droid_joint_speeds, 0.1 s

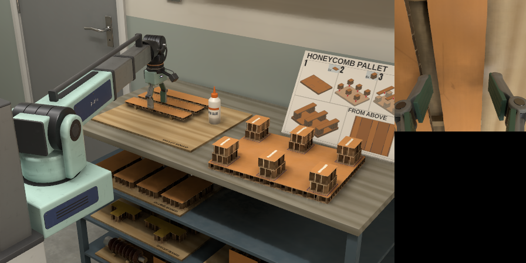R joints -20 91 138 138 0 -91 109, 739 258 48, 0 0 -100, -100 -3 0, 64. Torso joints 622. Camera -731 -1151 843, 70 58 -41, 63 -78 -2

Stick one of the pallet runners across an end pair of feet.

[0.00, -0.05, 0.002, 0.002, 0.00, 0.05, 0.00, 0.34, 0.000]
